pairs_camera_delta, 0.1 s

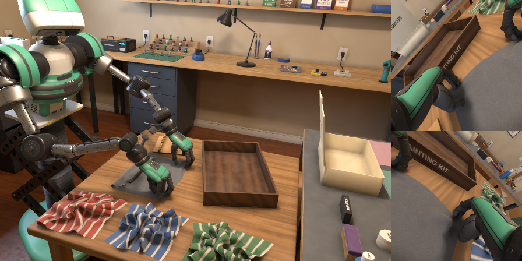R -132 223 1106, -4 91 42, 97 13 -19, 27, tips 15 27 124, 23 69 124, 6 69 124, -10 40 62, -21 39 56. L -62 142 1289, -4 91 41, -90 -21 38, 33, tips 15 -23 124, 23 -70 125, 6 -71 125, -10 -40 66, -22 -39 60. Base. Camera 1425, 4 -91 -42

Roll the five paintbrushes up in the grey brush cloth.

R: position x=+0 y=+4 z=+2 rotation rx=+0.0 ry=+0.0 rz=+0.1 grip=-23 thumb thumb_x=+2 thumb_y=+19 thumb_z=-5 index index_x=-1 index_y=-9 index_z=-1 middle middle_x=+0 middle_y=-8 middle_z=-2 ring ring_x=+0 ring_y=+1 ring_z=-2 little little_x=+0 little_y=+1 little_z=-1 | L: position x=+0 y=+4 z=+2 rotation rx=+0.2 ry=-0.1 rz=+0.2 grip=-8 thumb thumb_x=+0 thumb_y=-3 thumb_z=+0 index index_x=+0 index_y=+5 index_z=+0 middle middle_x=+0 middle_y=+5 middle_z=+0 ring ring_x=+0 ring_y=+0 ring_z=+0 little little_x=+0 little_y=+0 little_z=+0 | base forward=+0 left=+0 turn_left=+0.0
